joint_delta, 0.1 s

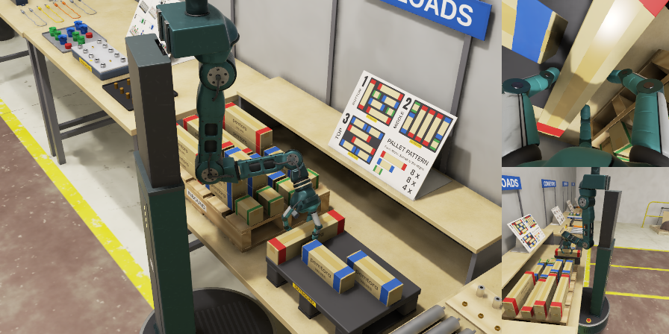R joints 14 -12 112 -36 -79 -120, 320 -129 154, 0 -2 -100, -28 96 -2, 79, tips 0 -53 153, 39 22 151, -39 23 151. Torso joints 720. Base. Camera -377 -1626 1520, 27 78 -56, 94 -33 -1

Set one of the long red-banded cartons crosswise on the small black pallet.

R501501513502490492499t500502500i500500500m500500500 B500500500
